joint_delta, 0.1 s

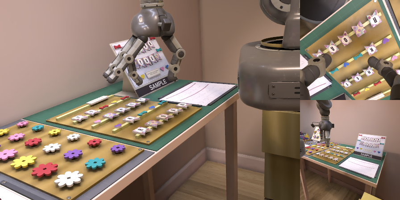R joints 16 4 -2 139 -7 41 -65, 387 -97 130, 4 2 -100, 84 55 4, 71, tips 0 -48 176, 30 124 157, 0 46 178, -30 124 157. Torso joints 716. Camera 151 700 321, 29 -91 -30, -96 -28 -9

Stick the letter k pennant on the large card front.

R492515530491515500322499t500500500i500501500m500500500r500501500
